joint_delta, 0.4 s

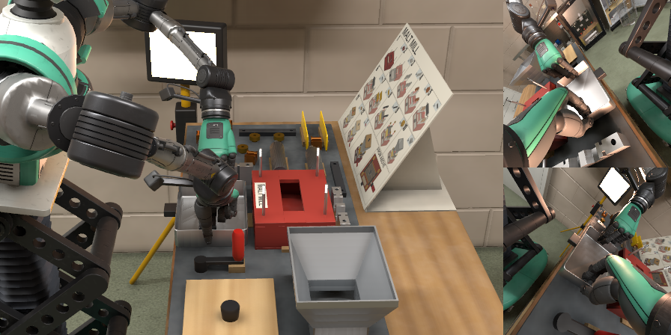R joints -58 129 39 126 112 -23 -44, 349 -94 40, 0 -1 -100, 1 100 -1, 0, tips 16 42 123, 24 54 125, 8 54 125, -10 41 60, -21 40 55. L joints 74 64 -88 126 91 -48 -37, 348 91 43, -1 0 -100, 0 100 0, 0, tips 15 -43 123, 19 -55 125, 7 -55 125, -10 -40 60, -21 -40 55. Torso joints 215. Base. Camera 385 -1299 858, 3 87 -49, 100 -4 0

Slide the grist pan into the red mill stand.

R508486513502517481489500t505533481i495481490m497482489r500501496l500501497 L511504509510501487515501t504467481i500517492m498519489r500499497l500499497
